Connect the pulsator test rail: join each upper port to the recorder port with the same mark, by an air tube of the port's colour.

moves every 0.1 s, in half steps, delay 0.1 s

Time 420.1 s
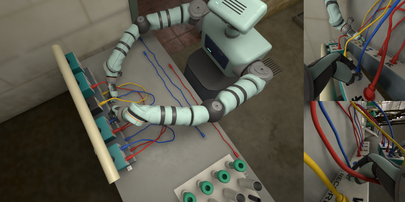C570 R432718326446575460550490414003t515529605i515550605m506538553e480677423 L448680289448574458549485414003t516471604i513450605m506462553e551653292

R498498499t501522490i502479490m500500501 L499498494t497489496i502512495
R500496500t499512495i500489495m500499504 L501496498t500499500i500501500
R500496500t498499499i499501499m500498507 L503496499t500501500i500499500
R503496502t498495500i499505500m500499505 L504496501t500502500i500499500
R513496506499500502500t498494500 L513498506499500502500t500502500i500499500
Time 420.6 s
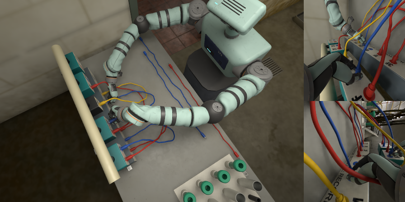C570 R432718326446575460550490414003t514528604i514551605m506537556e479677424 L448680289448574457549485414005t517473604i513449606m506462553e552653291

R525498514497502505500i499504501m500500502 L525498514497500505500t500502500i500498500e526492471
R532498516497502505500t499496500i499502500e495484526 L532498516496500507500t500502500e530488469
R531496515498500503500t500502500i500498500m499500503 L531498515497502505500t496499501i500503500m499502510e527490477
R520498510t500505500i500494500 L521500509t496497501e512500489
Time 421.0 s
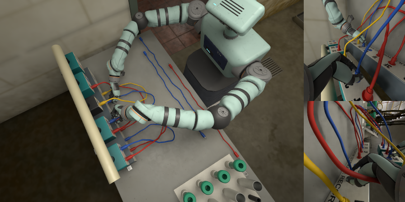C570 R435719328444572460549490413011t513523604i513556605m506536560e478674430 L451681291446572456550484415008t517475604i513447606m506462553e558650285

R509500504499500502500i500495500 L509502504500500500500
R503498499t500504500i500495500m500500501 Lt499495499i501506499m500499503
R501496498t501500500i500498499 L500496500t499497500i500501500
R501494498t500506499i501492498m500500499 L500494500t500498500
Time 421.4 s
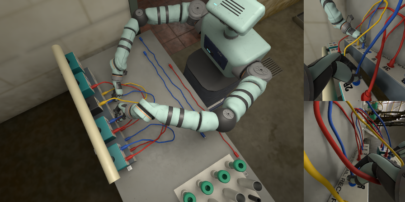C570 R437719329443571459549490414004t513527604i513551605m505537562e478672432 L454681292445571455549484414002t513472605i513451606m505464562e560649283

R498494499t500501500i500499500m500500501 L499494497
R497496498t500504499i501496499m500501500 L498496496
R495498497t501513495i502487495m500500498 L497498498
R492498497t502521491i504479490 L494500494i500500499
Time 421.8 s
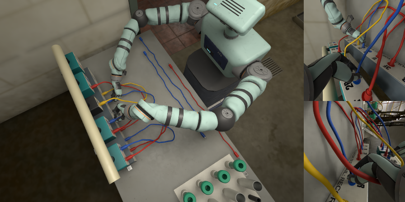C570 R436719328443571459549489414001t513529604i513548605m505537562e478673431 L453681291445571456549484414001t513471605i513451606m505463563e559650284

R489498498t502522491i504479490m500500497 L492500490t500495498i501505498
R486500496t502521491m500500497 L489500488t499492497i501508497m500500498
R484502492 L486504488m500500497
R480504494i504478489m500500497 L484506487i501508498
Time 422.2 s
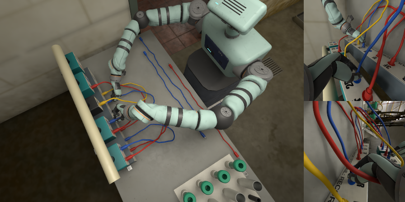C570 R436718328443571458550489414000t514532603i514547605m505537558e479676429 L452680291445571456549484414001t515470604i514451605m505463562e557651286

R479504496 L485506486t497492498
Lt495492498i502511497m500500499
Rt501520491m500500498 Lt496490497m500500498
Li502513496
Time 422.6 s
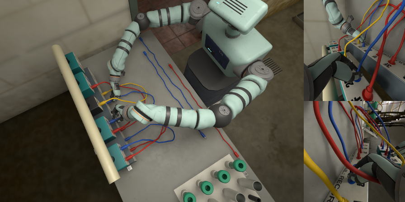C570 R435718327443571458550489414000t514532603i514546605m505537556e479677428 L451680290445571456549485414001t519470604i514449606m505463560e556652286

Lt495489496i501514495m500500498
R485504497m500500498 L489506491t495488496i502516494
R481504497 L487506487t495487496m500500498
R477504495 L485504486t495486495i503517494
L484506487t495485495i502518493
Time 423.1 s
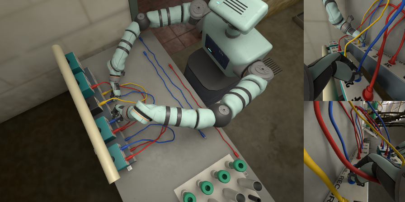C570 R435718327444571458550489414000t514532603i514546605m505537554e479677427 L451680290445571456549484414000t520469604i514449606m505463557e555652287

R480504494t501520491m500501499 L485508490t496488496i502515495
R494500498t500513495i502485493m500500501 L497504498t498496499i501505499
R507494504t499500499i500499498m500499506 L508502505t499501500i501499500m500500501
R511494505t499491501i499508500m500499505 L512500508t499502500i500498500
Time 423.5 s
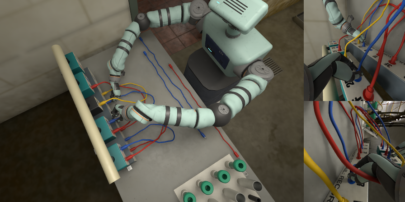C570 R435718327443571458550489414000t514532603i514546605m505538553e479677428 L451680290445571456549484414000t521469604i514449606m505463556e556652287

R511492505t499490501i499510500m500500507 L512496508t500502500i500498500
R511488505t499490501i499510501 L514488507t500503500i500497500
R512486508t499495501i499505501m500500504 L513484506t499506500i500494500
R511476505t500499500i500501500 L511474505t496505500i500496499m500500502
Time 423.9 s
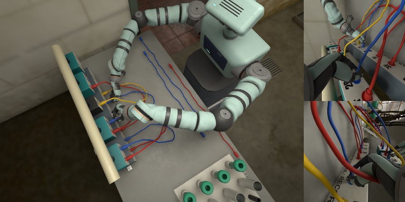C570 R436718328443571459549489414010t513524604i513555605m505537560e478673431 L452681291445571455549484414004t520472604i514447606m505463557e559650284

R508464503i500499500 L508464505t494504500i499498499
R508460503e501474498 L507462504
R508464503 L507466504t496501500i499500500m500500502
R506476502 L506478502
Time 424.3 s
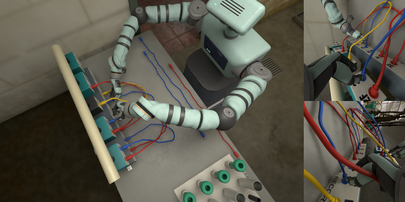C570 R437712329443571459549489414012t513522604i513557605m505536562e478668432 L454674292445571456549484414010t515476604i513444605m505463559e560647284

Lm500500502
Lt499501500m500500502
hold
hold
